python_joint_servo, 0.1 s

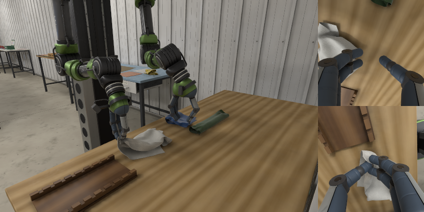R joints 3 -12 112 -6 -60 -171, 452 -252 951, 0 0 -100, -98 19 0, 0, tips 0 -7 145, 12 5 147, -12 0 146. L joints -33 17 83 -29 -74 -131, 552 -31 976, -3 0 -100, 97 24 -3, 30, tips 0 24 145, 12 -23 147, -12 -23 147. Torso joints 788. Base. Camera 974 -609 1279, -65 68 -34, 73 69 -1
right.servo_j([0.056, -0.217, 1.955, -0.102, -1.042, -2.986])
right.gripper.move(0.000)
right.move_thumb(0.000, -0.007, 0.145)
right.move_index(0.012, 0.005, 0.147)
right.move_middle(-0.012, 0.000, 0.146)
left.servo_j([-0.582, 0.291, 1.451, -0.501, -1.288, -2.284])
left.gripper.move(0.030)
left.move_thumb(0.000, 0.024, 0.145)
left.move_index(0.012, -0.023, 0.147)
left.move_middle(-0.012, -0.023, 0.147)
torso.move(0.788)
base.move(0.000, 0.000, 0.000)

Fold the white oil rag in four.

right.servo_j([0.059, -0.262, 2.006, -0.105, -1.050, -2.980])
right.move_thumb(0.000, 0.009, 0.137)
right.move_index(0.012, -0.010, 0.140)
right.move_middle(-0.012, -0.010, 0.141)
left.servo_j([-0.619, 0.306, 1.416, -0.508, -1.276, -2.265])
left.move_thumb(0.000, 0.025, 0.145)
